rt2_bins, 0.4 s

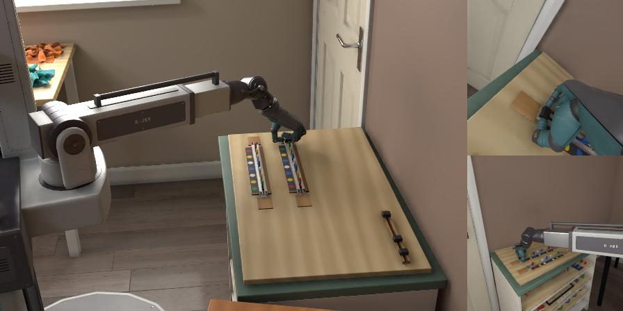R 718 144 805, -1 2 -100, 97 -26 -2, 8, tips 18 28 104, 18 67 105, 7 35 80, -8 30 73, -18 31 65. Base. Camera 72 -1527 1793, 23 84 -50, 96 -29 -3

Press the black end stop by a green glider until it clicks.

0 128 128 130 128 128 128 217 128 128 128 128 128 128 128 129 131 128 129 132 128 130 132 128 128 128
